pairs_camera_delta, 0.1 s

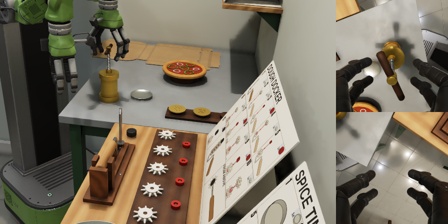R -296 -81 1095, -6 88 47, 40 45 -80, 55, tips 19 -36 147, 18 36 147, -18 36 147, -18 -35 146. L -198 -197 1284, -6 88 47, -89 -26 38, 69, tips 18 43 146, 18 -43 146, -18 -42 146, -18 43 146. Base. Camera 605, 6 -88 -46

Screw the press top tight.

R: position x=+0 y=+0 z=+0 grip=-1 index index_x=+0 index_y=+0 index_z=+0 middle middle_x=+0 middle_y=+0 middle_z=+0 ring ring_x=+0 ring_y=+0 ring_z=+0 | L: position x=-2 y=+39 z=+20 rotation rx=-0.1 ry=+0.2 rz=+0.1 grip=-1 thumb thumb_x=+0 thumb_y=+0 thumb_z=+0 index index_x=+0 index_y=+0 index_z=+0 middle middle_x=+0 middle_y=+0 middle_z=+0 ring ring_x=+0 ring_y=+0 ring_z=+0 | base forward=+0 left=+0 turn_left=+0.0
